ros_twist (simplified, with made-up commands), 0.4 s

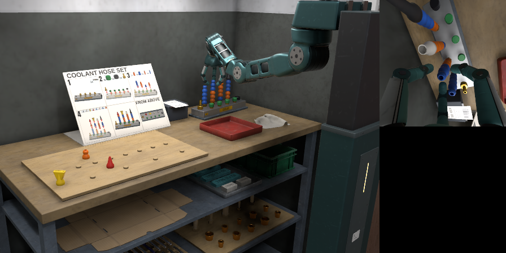R 724 -187 160, 16 -16 -97, -65 73 -23, 42, tips 0 -30 152, 24 14 152, -26 15 152. Base. Camera -670 1165 548, 72 -62 -31, -65 -76 2

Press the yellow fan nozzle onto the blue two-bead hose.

twist: {linear: {x: -0.002, y: 0.002, z: 0.017}, angular: {x: 0.00, y: 0.00, z: 0.00}}
gripper: {position: 0.046}
thumb: {thumb_x: 0.000, thumb_y: 0.000, thumb_z: 0.000}
index: {index_x: 0.000, index_y: 0.000, index_z: 0.000}
middle: {middle_x: 0.007, middle_y: -0.001, middle_z: -0.001}
cmd_vel: {linear: {x: 0.000, y: 0.000}, angular: {z: 0.000}}
